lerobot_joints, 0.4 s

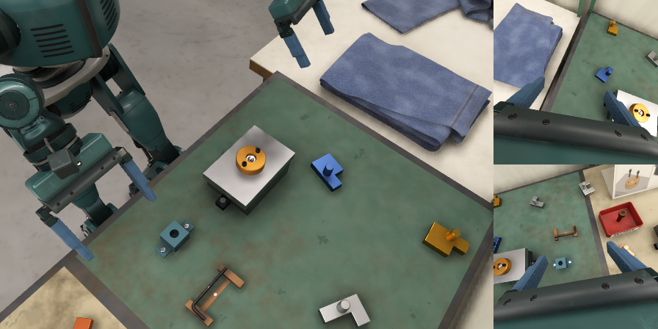R joints 120 61 -103 129 -108 76 70, 470 -223 195, 65 1 -76, 1 -100 0, 110. L joints 110 70 -91 126 69 -82 -115, 476 297 197, 64 10 -76, 15 -99 0, 110. Torso joints 333. Base. Camera 739 -323 746, -29 46 -84, 78 62 7
{"right_j1.pos": 119.9, "right_j2.pos": 61.1, "right_j3.pos": -103.0, "right_j4.pos": 128.6, "right_j5.pos": -108.1, "right_j6.pos": 75.8, "right_j7.pos": 70.0, "right_grip.pos": 100, "left_j1.pos": 109.7, "left_j2.pos": 70.2, "left_j3.pos": -91.4, "left_j4.pos": 126.0, "left_j5.pos": 69.3, "left_j6.pos": -82.4, "left_j7.pos": -114.9, "left_grip.pos": 100, "t1.pos": 333.5, "forward.pos": 0.0, "left.pos": 0.0, "turn_left.pos": 0.0}

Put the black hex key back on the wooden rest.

{"done": true}
